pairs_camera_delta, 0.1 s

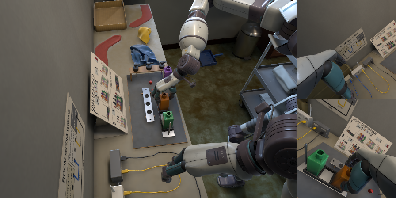R 88 -3 1164, 1 61 79, -99 11 -7, 44, tips 21 25 153, 34 90 154, 9 90 154. L 122 189 533, 0 59 81, 100 1 -1, 119, tips 21 13 152, 30 -130 154, 6 -130 154. Base. Camera 1054, 0 -59 -81

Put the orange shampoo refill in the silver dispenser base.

R: position x=+0 y=+5 z=+6 rotation rx=+0.0 ry=+0.0 rz=+0.0 grip=-15 thumb thumb_x=+2 thumb_y=+30 thumb_z=-8 index index_x=-2 index_y=-14 index_z=-3 middle middle_x=+0 middle_y=-14 middle_z=-4 | L: position x=+0 y=+0 z=+0
